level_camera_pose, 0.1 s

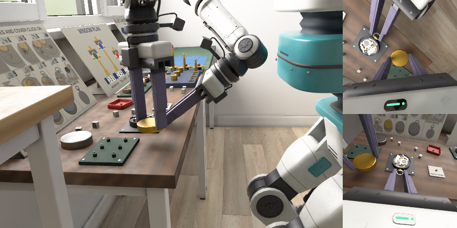R -26 252 749, -78 61 13, 16 0 99, 24. L -57 217 639, 1 100 -1, 63 -1 -77, 63. Base. Camera 272, -2 31 95, 100 6 0
R494563437422561513516500599024 L486554410501600499563499423063 B500500500

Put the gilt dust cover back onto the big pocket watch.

R494563437422562513516500599014 L484554417502600499575498434053
